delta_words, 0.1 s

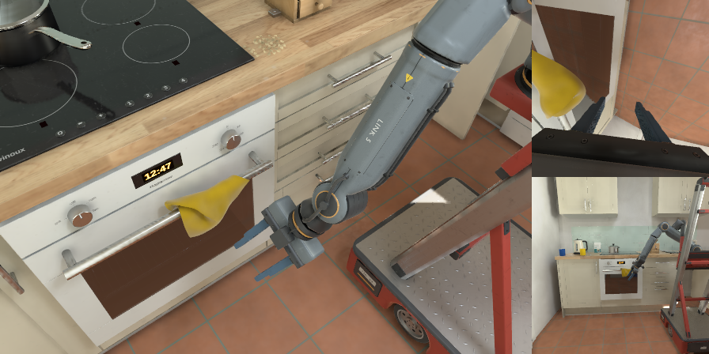R -36 854 475, -59 81 2, 54 41 -74, 70. Camera 1515, -1 77 63, 100 1 0

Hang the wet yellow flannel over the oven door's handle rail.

R right 1 down 1 near 1 tipaway 0
